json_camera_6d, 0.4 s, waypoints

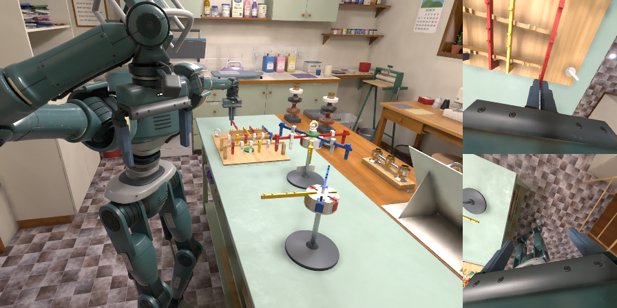R -134 -10 519, -3 90 44, -69 30 -66, 110. L 1 -220 1723, -2 90 44, -98 7 -20, 5. Base. Camera 1511, 3 -90 -44
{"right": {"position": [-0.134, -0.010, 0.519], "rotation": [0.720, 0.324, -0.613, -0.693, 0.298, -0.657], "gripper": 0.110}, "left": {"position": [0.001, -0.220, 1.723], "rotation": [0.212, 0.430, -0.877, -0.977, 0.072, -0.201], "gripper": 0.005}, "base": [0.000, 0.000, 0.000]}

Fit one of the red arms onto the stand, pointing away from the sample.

{"right": {"position": [-0.134, -0.010, 0.519], "rotation": [0.720, 0.324, -0.613, -0.693, 0.298, -0.657], "gripper": 0.110}, "left": {"position": [0.059, -0.240, 1.580], "rotation": [0.321, 0.414, -0.852, -0.947, 0.115, -0.301], "gripper": 0.000}, "base": [0.000, 0.000, 0.000]}
